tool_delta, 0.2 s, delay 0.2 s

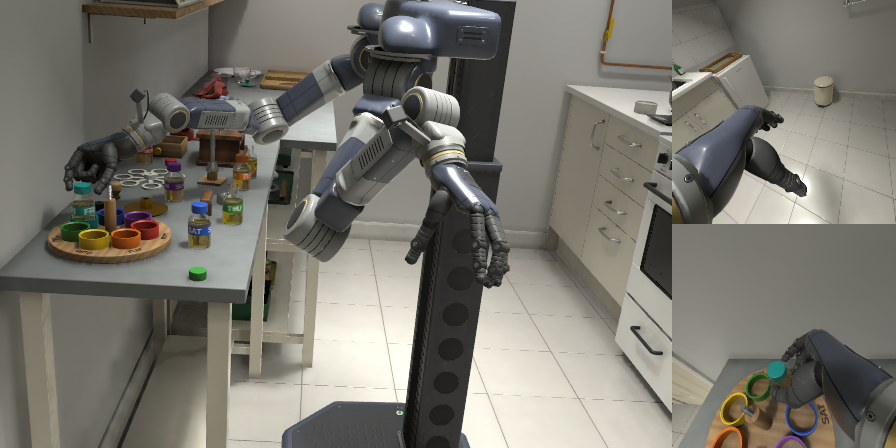R -466 446 1371, -11 67 -73, -99 0 14, 27, tips 14 18 124, 15 76 125, 6 44 69, -10 42 60, -22 40 55. L 172 361 879, -21 91 -35, -68 12 72, 96, tips 15 12 123, 21 -106 124, 4 -106 125, -13 -107 122, -28 -104 102. Base. Camera 546, 2 34 94, 100 -7 0

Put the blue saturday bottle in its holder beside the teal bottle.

R511486478505499496499t500499500i500500500m500499505r500497505l501499504 L500500500500500500500 B500500500
